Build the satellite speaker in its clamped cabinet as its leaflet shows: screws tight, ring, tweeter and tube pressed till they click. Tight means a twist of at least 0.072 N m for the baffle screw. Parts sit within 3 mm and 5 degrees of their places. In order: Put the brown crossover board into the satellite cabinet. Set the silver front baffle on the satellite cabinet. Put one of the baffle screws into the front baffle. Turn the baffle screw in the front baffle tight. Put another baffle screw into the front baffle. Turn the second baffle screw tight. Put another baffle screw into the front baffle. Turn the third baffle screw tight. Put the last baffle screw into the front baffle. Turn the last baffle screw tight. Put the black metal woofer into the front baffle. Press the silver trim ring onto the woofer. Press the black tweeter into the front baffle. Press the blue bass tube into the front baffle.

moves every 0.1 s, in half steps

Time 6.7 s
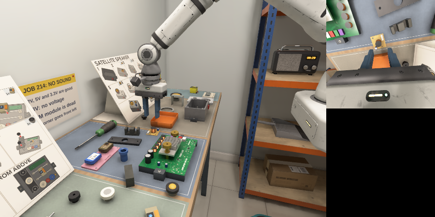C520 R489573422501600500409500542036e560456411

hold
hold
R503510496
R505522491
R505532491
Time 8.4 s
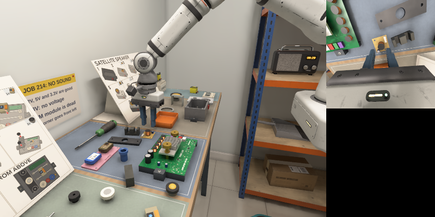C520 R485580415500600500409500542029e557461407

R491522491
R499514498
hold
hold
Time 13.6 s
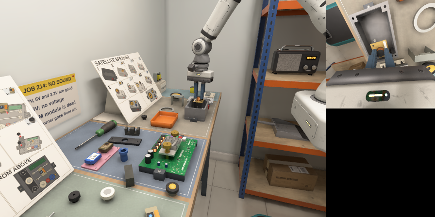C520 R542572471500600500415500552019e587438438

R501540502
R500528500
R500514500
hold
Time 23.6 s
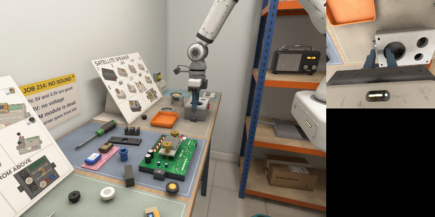C520 R534575449500600500534500594026e581438427

hold
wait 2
R501482502
R503466507500498500492
R518470534500488500500
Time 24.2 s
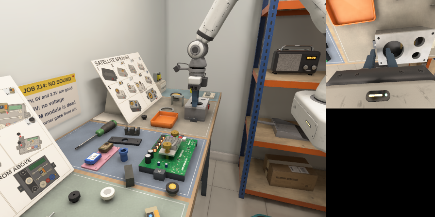C520 R535571450500600500533500594025e583436426

R532482562500476500500
R540492585500468500500
R545498596500462500500
R548500597500460500500
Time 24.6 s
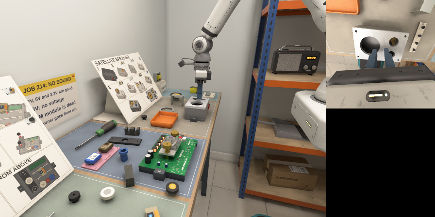C520 R543569467500600500511500599018e589435435

R547502600500462500500
R546506598502462499500
R543516590502462499500
R531534565502468499500
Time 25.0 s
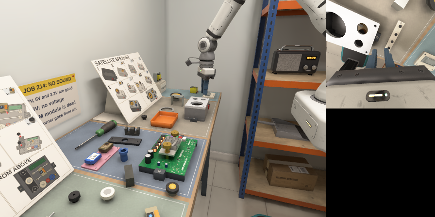C520 R553570487500600500482500598018e594439446

R519550540502476499500
R509548518
R503536505500496500500
R500518500
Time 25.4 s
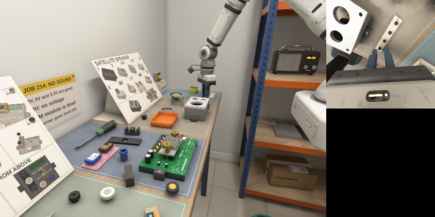C520 R555580493500600500471500596018e592445453

hold
R501500497
R501500497
hold
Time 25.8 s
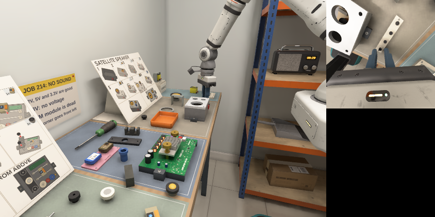C520 R555581493500600500471500596018e591446453

hold
R500506500
R502514499
R502518499
R502518499
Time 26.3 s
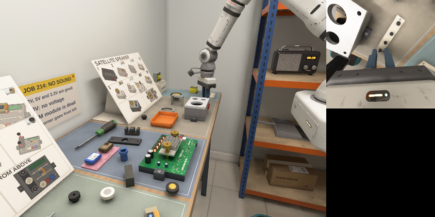C520 R555583493500600500471500596018e591447454

R500512500
R500506500500500500482
hold
hold
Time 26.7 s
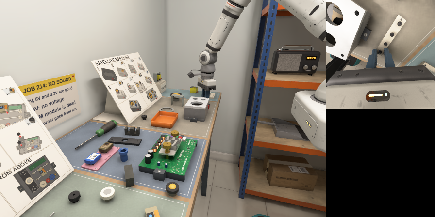C520 R555585493500600500471500596018e590448455

hold
R500500500
hold
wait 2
R500482500500496500500
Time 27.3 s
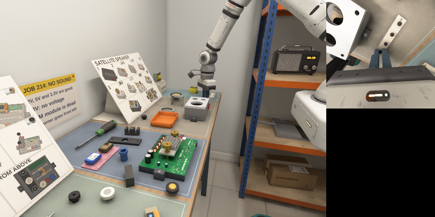C520 R555585493500600500471500596007e590448455

R500462500500486500500
R502450499501458502500
R501450497501428502500
R499452494500410500500
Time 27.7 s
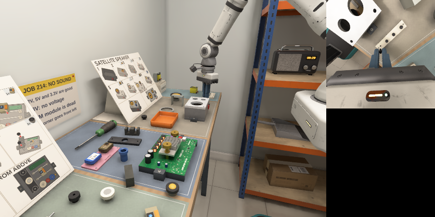C520 R555576492499600500444500583007e594442451

R499454487500404500500
R498460477500400500500
R498468468500400500500
R498480459500400500500
